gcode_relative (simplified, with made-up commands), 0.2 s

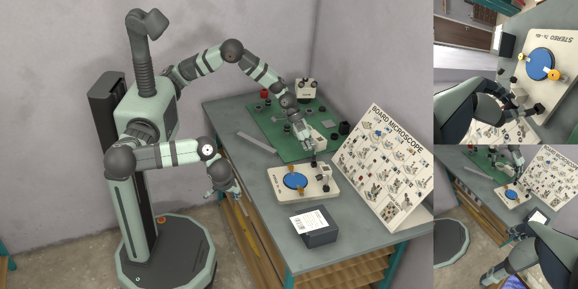R 379 -308 253, -48 5 -88, 71 60 -35, 81, tips 13 -10 103, 18 89 104, 3 90 105, -11 90 102. L 646 122 137, 40 19 -90, -36 93 3, 16, tips 11 -24 104, 19 -53 105, 5 -54 105, -8 -36 46. Base. Camera 589 -1182 1209, -18 75 -64, 98 21 -4

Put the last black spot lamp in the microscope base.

T2 G91 G1 X1.7 Y-2.9 Z-3.4 A-0.2 B-0.1 C0.0 S1.5
